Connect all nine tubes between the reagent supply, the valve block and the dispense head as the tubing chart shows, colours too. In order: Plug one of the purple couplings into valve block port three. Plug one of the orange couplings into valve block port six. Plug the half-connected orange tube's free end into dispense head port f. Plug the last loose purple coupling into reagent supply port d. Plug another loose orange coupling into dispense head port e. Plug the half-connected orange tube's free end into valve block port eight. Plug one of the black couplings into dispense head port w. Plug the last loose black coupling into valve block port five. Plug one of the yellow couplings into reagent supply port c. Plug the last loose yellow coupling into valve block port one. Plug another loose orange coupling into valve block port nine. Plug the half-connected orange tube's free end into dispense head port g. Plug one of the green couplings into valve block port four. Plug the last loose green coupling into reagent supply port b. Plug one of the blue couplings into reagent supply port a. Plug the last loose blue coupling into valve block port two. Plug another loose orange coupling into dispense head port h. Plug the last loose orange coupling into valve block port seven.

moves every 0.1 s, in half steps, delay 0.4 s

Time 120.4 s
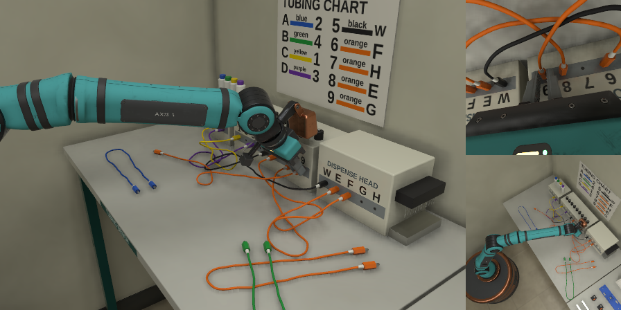C525 R539621483549581532445500584013

hold
hold
R496498500499498502515
R496498500499498502514
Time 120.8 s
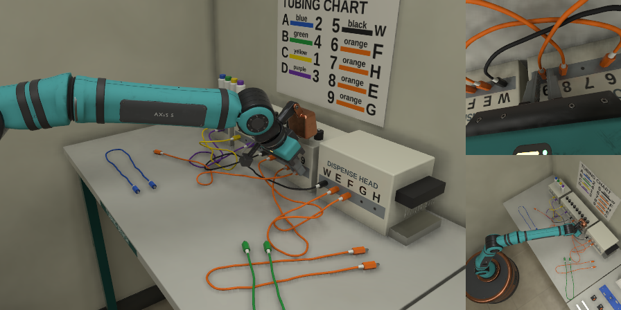C525 R539621483550580533446500584013

R496496499
R496496499500500500500
R491488496
R481476490
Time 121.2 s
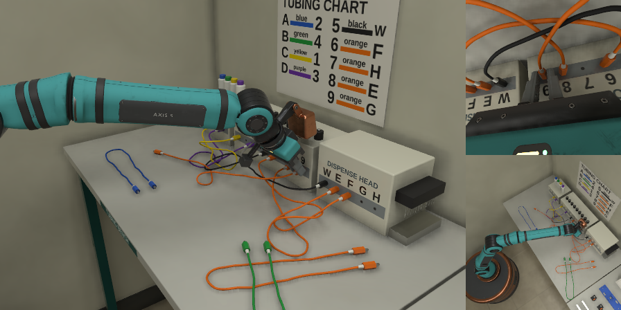C525 R539621483551580533446500584015

R463456480
R439438472500496500500
R417434481500488500500
R396444505499478502500
